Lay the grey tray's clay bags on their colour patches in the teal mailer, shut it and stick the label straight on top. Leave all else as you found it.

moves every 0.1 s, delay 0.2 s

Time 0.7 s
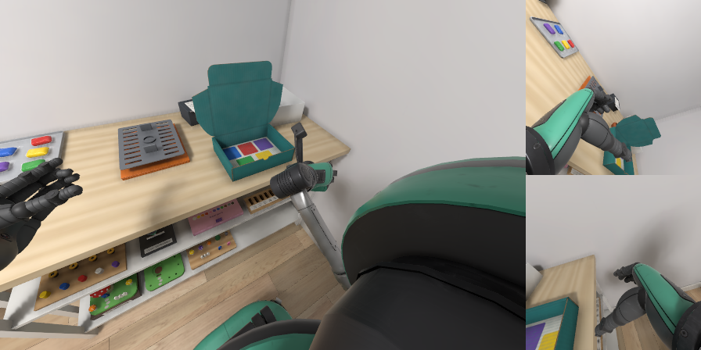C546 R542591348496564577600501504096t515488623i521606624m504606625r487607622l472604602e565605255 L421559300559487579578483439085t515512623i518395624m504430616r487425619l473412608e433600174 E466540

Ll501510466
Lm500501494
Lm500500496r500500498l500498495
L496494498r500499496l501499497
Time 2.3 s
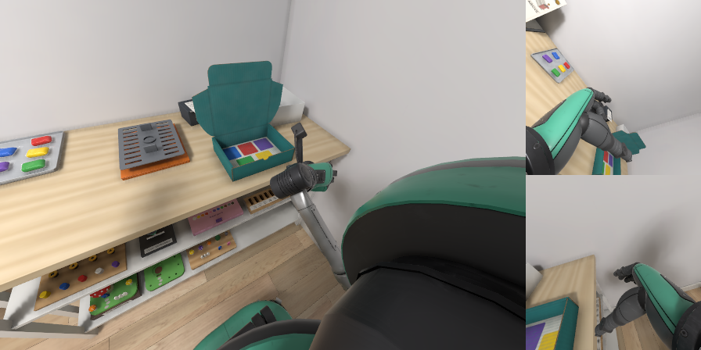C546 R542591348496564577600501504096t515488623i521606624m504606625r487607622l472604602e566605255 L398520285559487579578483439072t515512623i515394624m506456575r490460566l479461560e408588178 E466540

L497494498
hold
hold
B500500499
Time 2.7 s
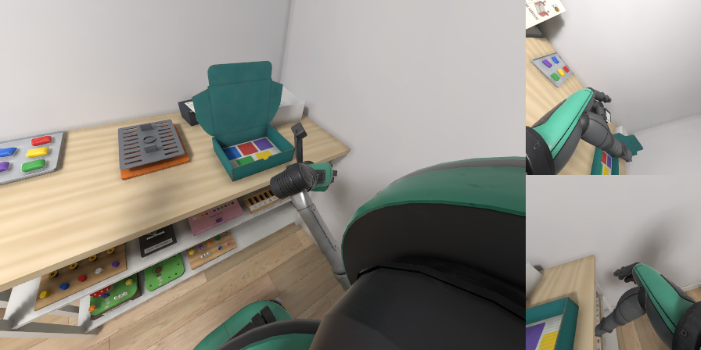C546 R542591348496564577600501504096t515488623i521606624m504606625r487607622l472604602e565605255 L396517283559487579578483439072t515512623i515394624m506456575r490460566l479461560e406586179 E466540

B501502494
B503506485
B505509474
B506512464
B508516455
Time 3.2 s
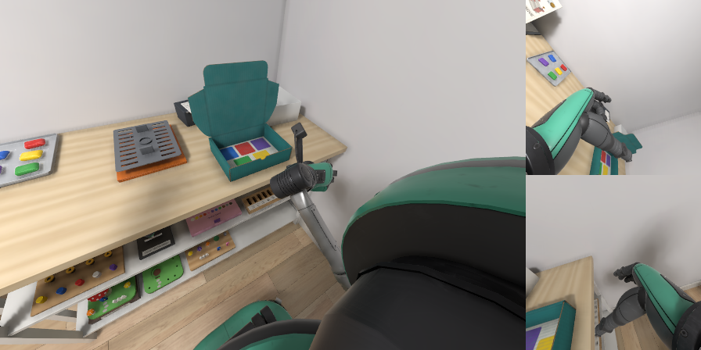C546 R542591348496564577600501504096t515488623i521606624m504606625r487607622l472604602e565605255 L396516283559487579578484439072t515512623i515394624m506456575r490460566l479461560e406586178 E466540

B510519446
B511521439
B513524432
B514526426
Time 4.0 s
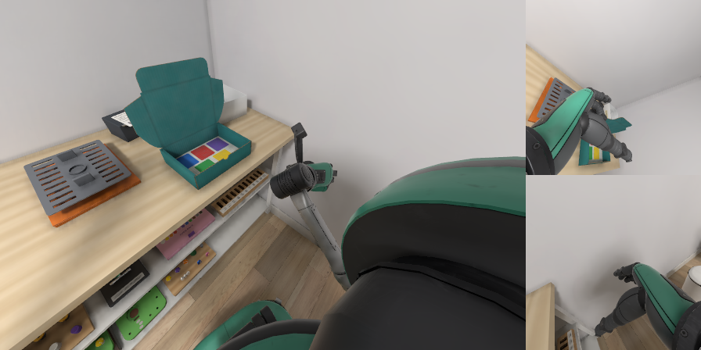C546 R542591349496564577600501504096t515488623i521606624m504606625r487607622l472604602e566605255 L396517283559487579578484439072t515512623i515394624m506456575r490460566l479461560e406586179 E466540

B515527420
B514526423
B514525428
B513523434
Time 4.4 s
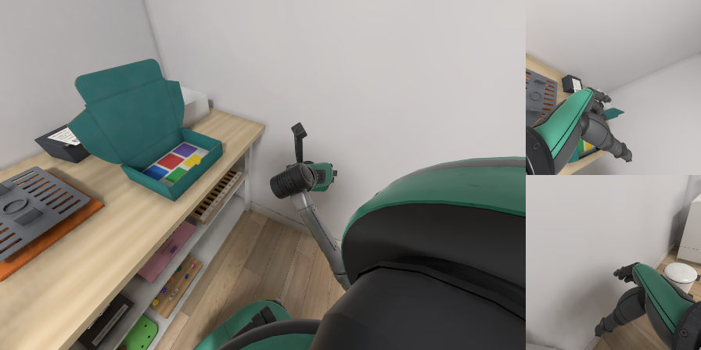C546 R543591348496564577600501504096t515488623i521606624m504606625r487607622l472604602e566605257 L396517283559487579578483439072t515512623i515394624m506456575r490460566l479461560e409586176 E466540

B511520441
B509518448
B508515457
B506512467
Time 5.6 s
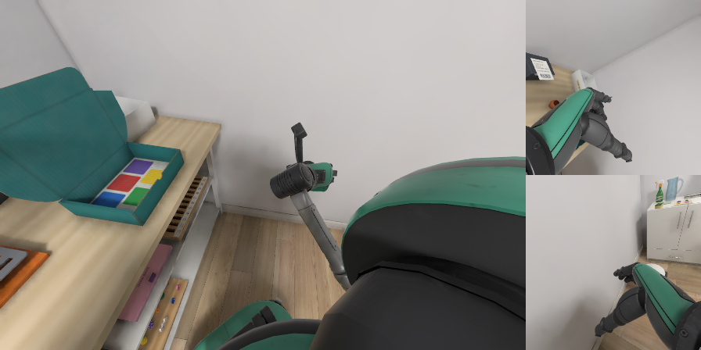C546 R542591348496564577600501504096t515488623i521606624m504606625r487607622l472604602e565605255 L396517283559487579578484439072t515512623i515394624m506456575r490460566l479461560e406586179 E466540

E527499
E557497
E590495
E619493
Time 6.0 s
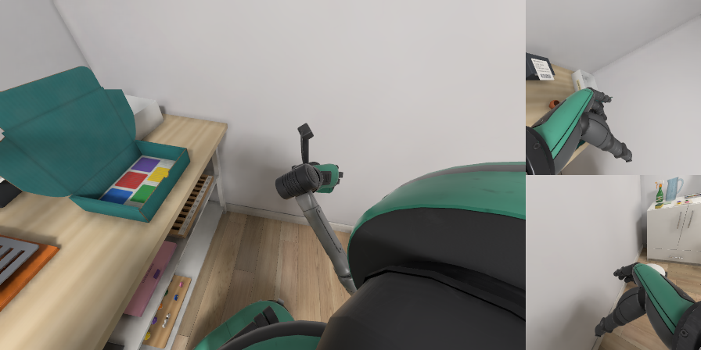C546 R553591344504564577600501495096t515488623i521606624m504606625r487607622l472604602e567605248 L402517292566487574572484432072t515512623i515394624m506456575r490460566l479461560e402586188 E471540

E640492
E651491
E651491
E639492
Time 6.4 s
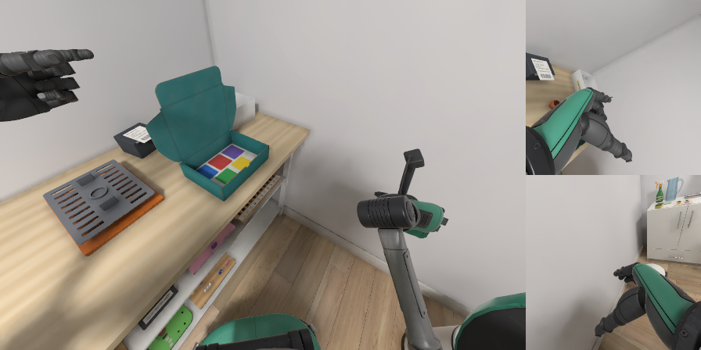C546 R598591308538564567587501451096t515488623i521606624m504606625r487607622l472604602e568605216 L440517329592487536534484407072t515512623i515394624m506456575r490460566l479461560e393586235 E498538

E616494
E584496
E549497
hold
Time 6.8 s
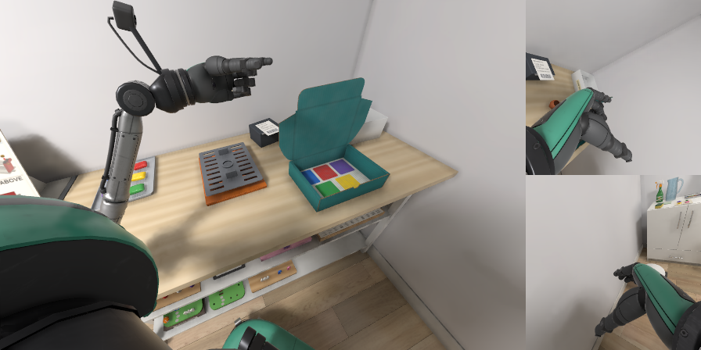C543 R625592241568564536546501411096t515488623i521606624m504606625r487607622l472604602e550606180 L503518345597487480478484404072t515512623i515394624m506456575r490460566l479461560e413587292 E531536

hold
hold
hold
hold
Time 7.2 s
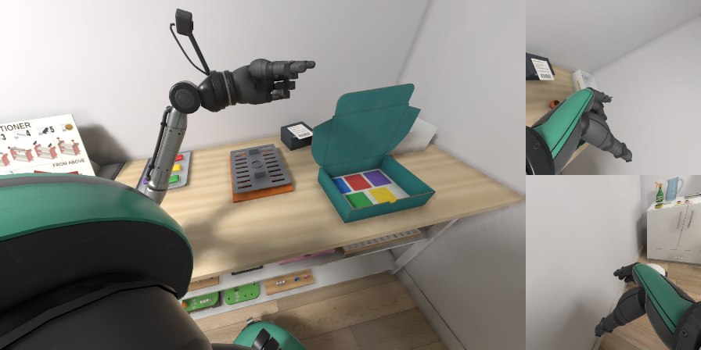C542 R625593226572564528535501406096t515488623i521606624m504606625r487607622l472604602e543606174 L517518344594487469467484407072t515512623i515394624m506456575r490460566l479461560e421587302 E538536

hold
L488506505501499505500t500497501i500503501
L474514512502499510500t500491502i500508502
L463520517502499514500t500489501i500511501
L458523519502498517500t500488500i500513500
L456525520503498518500t500490500i500511500
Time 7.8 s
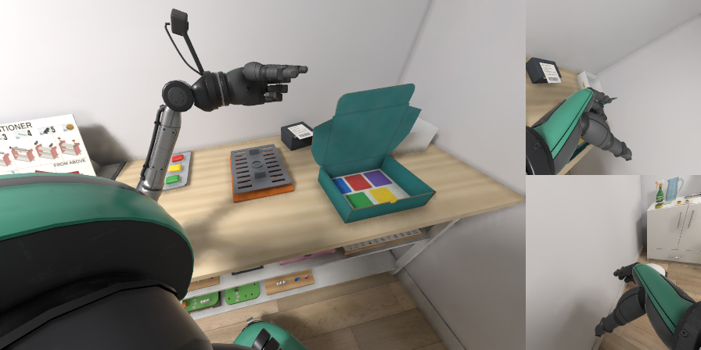C542 R625593226572564528535501406096t515488623i521606624m504606625r487607622l472604602e543606174 L512521346595494470469482407066t515509624i515398625m506456575r490460566l479461560e418587300 E538536

L456526520503498517500t500489500i500512500
L457527520502498517500t500494500i500506500
L457527520502499517500t500496500i500505500
L457528520502499516500t500497500
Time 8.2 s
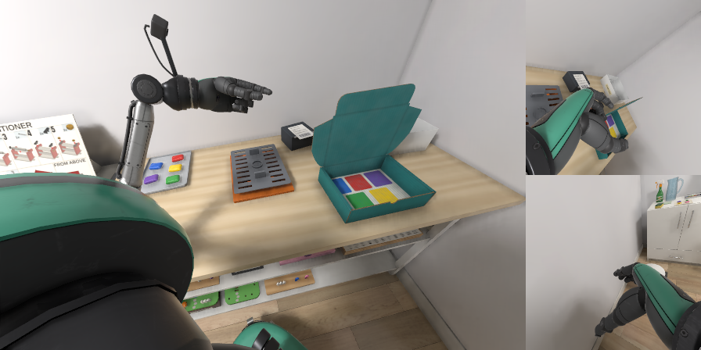C542 R625593226572564528535501406096t515488623i521606624m504606625r487607622l472604602e543606174 L494532355595518473477479405044t515494625i515415626m506456575r490460566l479461560e412584296 E538536

L457529520503498516500t500497500
L458529519503498516500t500497500
L458528519502498515500t500496500i500506500m500500499r500500499l500500499
L458529519502498514500t500499500i499500500r499500500l501500500
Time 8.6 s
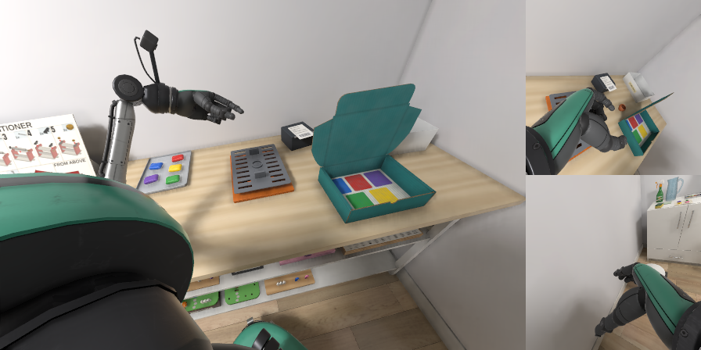C542 R625593226572564528535501406096t515488623i521606624m504606625r487607622l472604602e543606174 L475545363588540476484478404036t515489625i515419625m506456575r490460566l479461560e407582294 E538536

L458529518503498514500i500499500r499500500
L458530518503498515500r500500501
L458529518503497515500i500499500m500500501
L459529518503497515500
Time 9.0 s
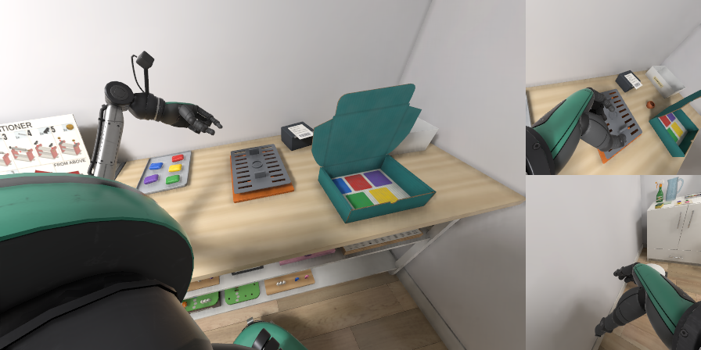C542 R625593226572564528535501406096t515488623i521606624m504606625r487607622l472604602e543606174 L456558372579558480491479403033t515487625i515421626m506456574r490460566l479461560e404580292 E538536

L459529518503498515500
L458529518503498515500r500500499
L458529518503497515500
L458528519504497515500
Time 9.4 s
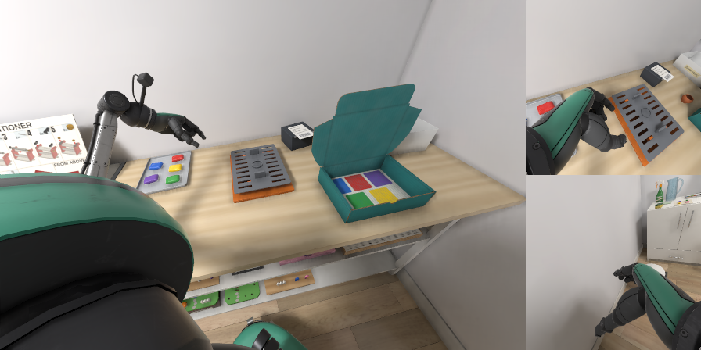C542 R625593226572564528535501406096t515488623i521606624m504606625r487607622l472604602e543606174 L438572380565575486499482402034t515487625i515420626m506456575r490460567l479461560e401577291 E538536

L458528519504497516500
L458527519505497517500e493491499
L458527518505497517500
L458526518505497517500
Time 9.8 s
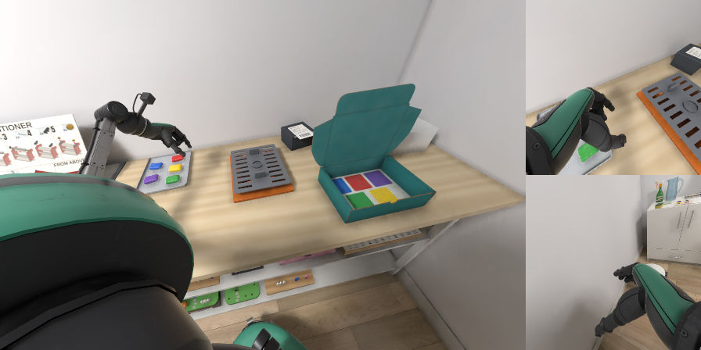C542 R625593226572564528535501406096t515488623i521606624m504606625r487607622l472604602e543606174 L419584388548587492506487401034t515487625i515420626m506456575r490460566l479461560e399574291 E538536

L460525518505497517500
L467520515504498515500
L476514511503498511500
L488507506
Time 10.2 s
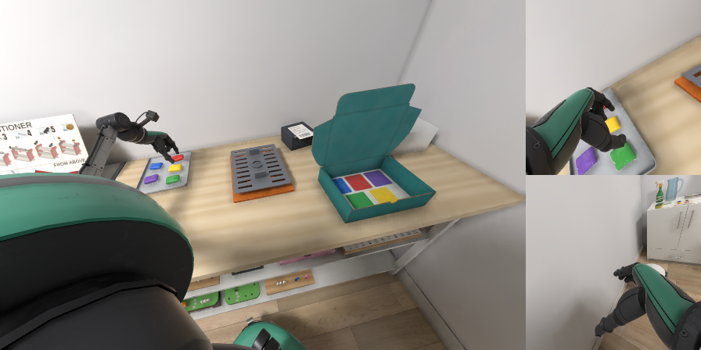C542 R625593226572564528535501406096t515488623i521606624m504606625r487607622l472604602e543606174 L400596396525597499512496401034t515487625i515420626m506456575r490460566l479461560e397571291 E538536

L497502502502499502500
hold
hold
L500500500500500500500
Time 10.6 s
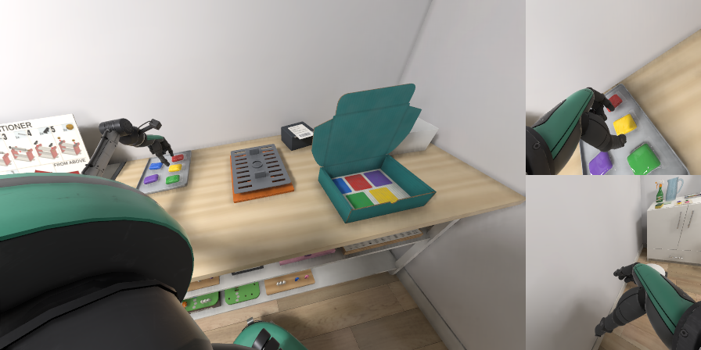C542 R625593226572564528535501406096t515488623i521606624m504606625r487607622l472604602e543606174 L393600399516599502514500401034t515487625i515420626m506456575r490460566l479461560e397570292 E538536

hold
L499506502
L498517505500499500500
L498525505500498500500
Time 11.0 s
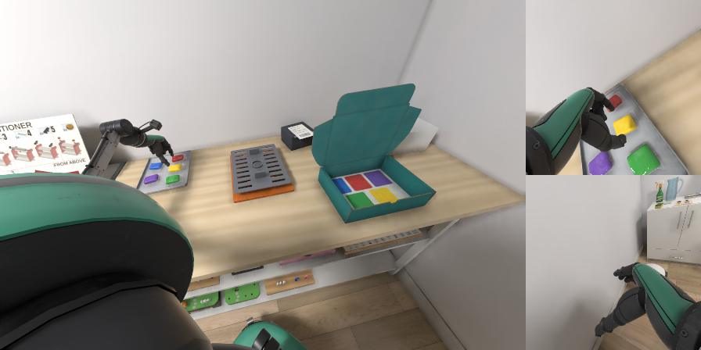C542 R625593226572564528535501406096t515488623i521606624m504606625r487607622l472604602e543606174 L393600399515599502514500401034t515487625i515420626m506456575r490460566l479461560e397570292 E538536

L499526502
L500519500
L501509499
hold
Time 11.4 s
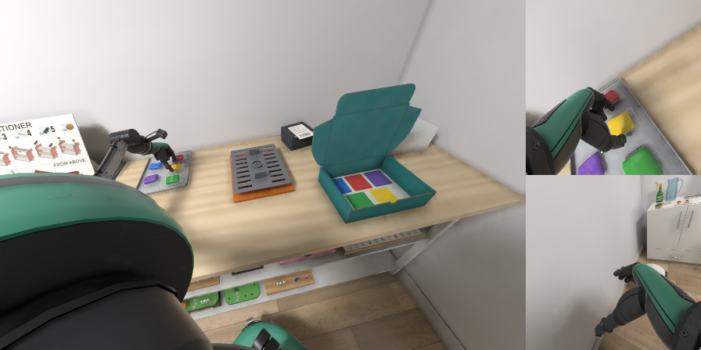C542 R625593226572564528535501406096t515488623i521606624m504606625r487607622l472604602e543606174 L393610400515599502516500401034t515487625i515420626m506456575r490460566l479461560e399572292 E538536

hold
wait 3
L500499501
hold
hold
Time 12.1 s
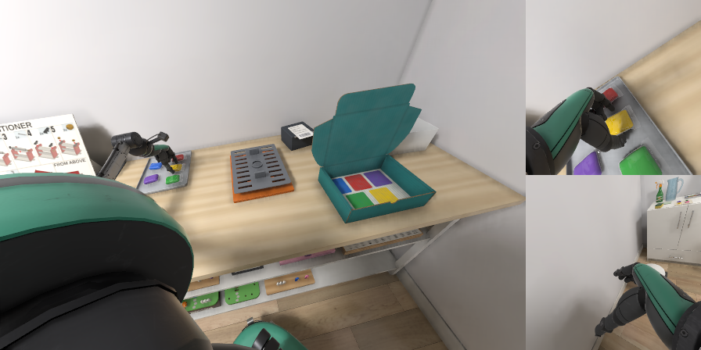C542 R625593226572564528535501406096t515488623i521606624m504606625r487607622l472604602e543606174 L393611401515599502516500401034t515487625i515420626m506456575r490460566l479461560e399573292 E538536

hold
Lt500494500i500506500
Lt500489500i500510500
Lt500496499i500504499m500500499l500500499
Li500502500l499500500
Lt500497500i500503500
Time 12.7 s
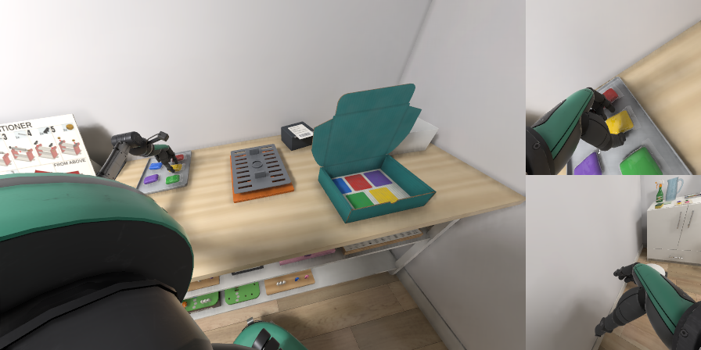C542 R625593226572564528535501406096t515488623i521606624m504606625r487607622l472604602e543606174 L393611401515599503516500401026t515482625i515425626m506456575r490460566l479461560e399573292 E538536

Lt500497500i500504500l501500500
Lt501492499i501508498m500500498r500500498l501500498
Lt500498500i500502500m500500501r500500501l501500500
Lt500498500i500503500m500500501r500500501
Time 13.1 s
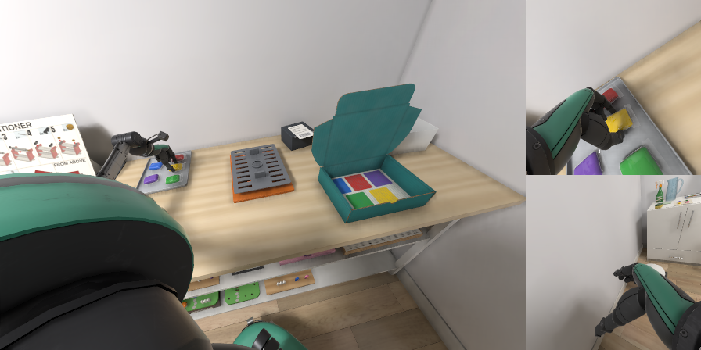C542 R625593226572564528535501406096t515488623i521606624m504606625r487607622l472604602e543606174 L393611401515599503516500401021t515479624i515428625m506456574r490460566l478461560e399573292 E538536

Lt500494499i500507499m500500499r500500499l500500499
Lt500489498i501512498m500500497r500500497l500500497
Lt500489498m500500497
L502492499m500500497r500500497l501499497
L504478498500501499500t500494499i500506499m500500497r500500497
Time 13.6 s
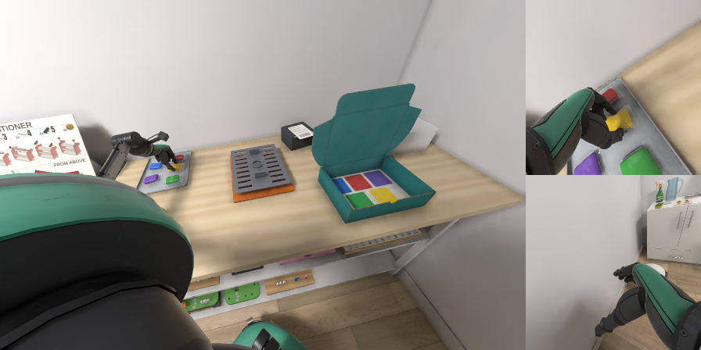C542 R625593226572564528535501406096t515488623i521606624m504606625r487607622l472604602e543606174 L393611401515599503516500401015t515475624i515433625m506456571r490460564l479461557e399573292 E538536

L515471495502504497500t500496499i500504499m500500497r500500497l500500498
L532474489504508494500t500497500i500503500m500500497r500499498l500499498e498506487
L544481483506511492500t500498500i500502500m500500499l500500499e500513482
L549483482506512492500m500500501r500499501l500500501
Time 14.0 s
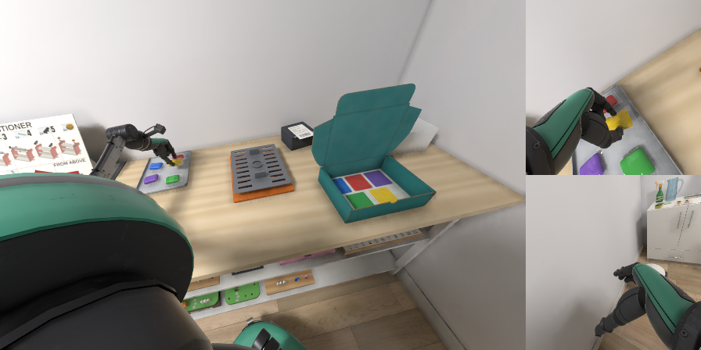C542 R625593226572564528535501406096t515488623i521606624m504606625r487607622l472604602e543606174 L398602399518598504512502401014t515474624i515434625m506456567r490460560l479460554e398572291 E538536

L550485481506512492500m500500503r500500502l500501502
L550486480506513492500m500500503r500500503l500501503
L550488479505513493500m500500503
L550488478505513494500t500498500i500502500m500500503r500500502
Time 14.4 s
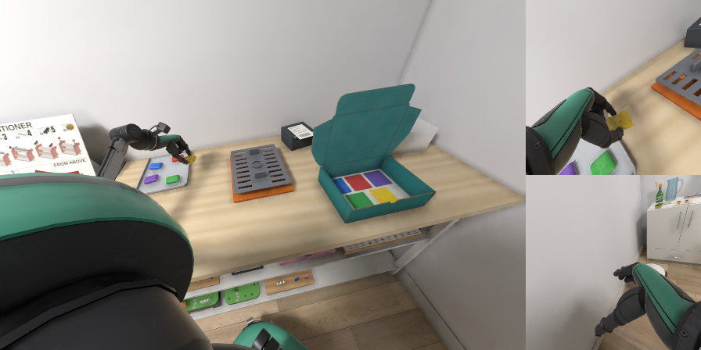C542 R625593226572564528535501406096t515488623i521606624m504606625r487607622l472604602e543606174 L419595391530595509496511401015t515475624i515434626m506457568r490459561l479460555e399579284 E538536

L550489478505513494500l501500501
L550490478505513495500
L551490477504513496500t500497500r500500501l500500501
L550491477504513497500m500500501e503504495
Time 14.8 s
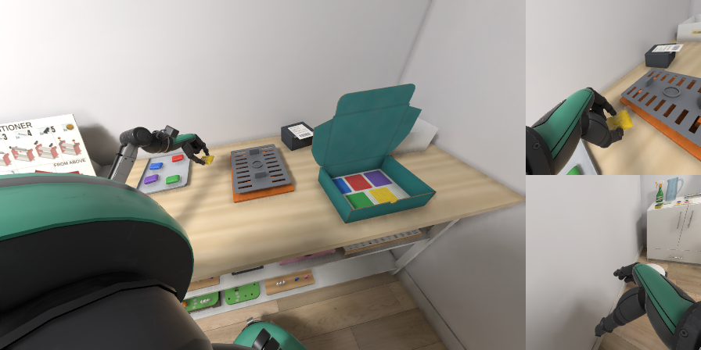C542 R625593226572564528535501406096t515488623i521606624m504606625r487607622l472604602e543606174 L440591382538592510478519404015t515475625i515433626m507457572r491459564l479461557e402584279 E538536

L550492477504513498500i500503499l500500501
L550494476504513499500
L551494477504513500500
L551495477503513500500
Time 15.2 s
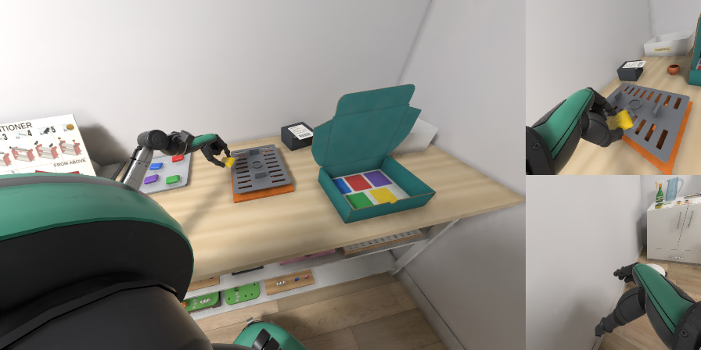C542 R625593226572564528535501406096t515488623i521606624m504606625r487607622l472604602e543606174 L462587372542590508461526411014t515474625i515433626m507457572r491459564l479461558e404587276 E538536

L551495478503512501500
L551497478503512501500
L551497479502512502500
L552498480502512503500
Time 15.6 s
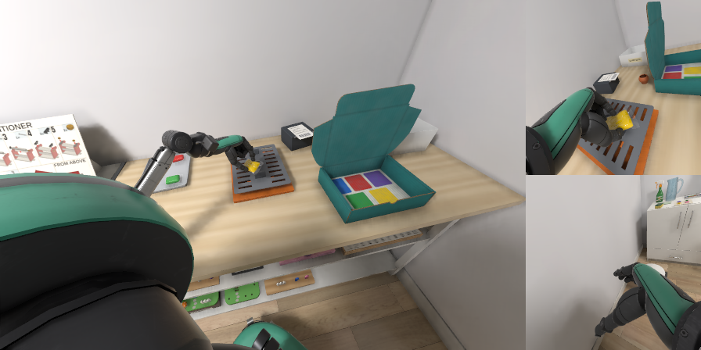C542 R625593226572564528535501406096t515488623i521606624m504606625r487607622l472604602e543606174 L484585362542591505445529421014t515475625i515434626m507457572r491459564l479461558e405587279 E538536

L553499482502512503500
L553500483502512504500
L553501484502512504500
L554501486501512504500
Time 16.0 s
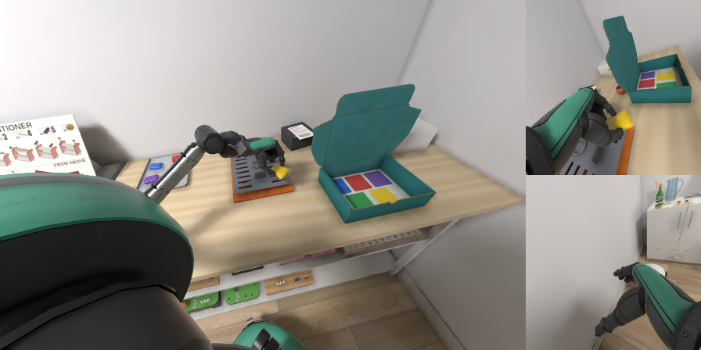C542 R625593226572564528535501406096t515488623i521606624m504606625r487607622l472604602e543606174 L506585354538593500431528433014t515474625i515434626m507457572r491459564l479461558e408584291 E538536

L555502487501511505500
L555503489501511505500
L556503491500511505500
L557503492500511505500
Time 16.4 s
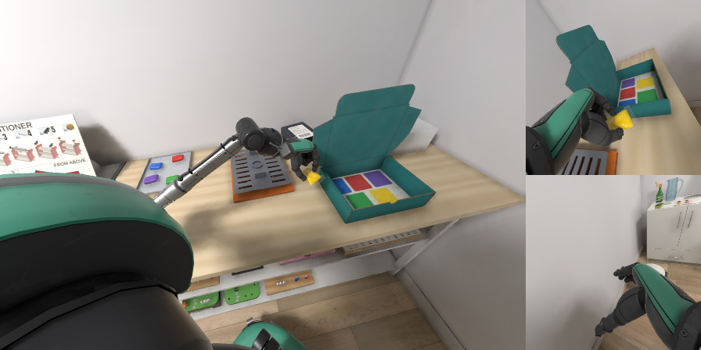C542 R625593226572564528535501406096t515488623i521606624m504606625r487607622l472604602e543606174 L529587347530595496419523447014t515474625i515434626m507457572r491459564l479461558e420581308 E538536

L558503493500511506500
L558504495500510506500
L557505498500510506500
L557506499499510506500
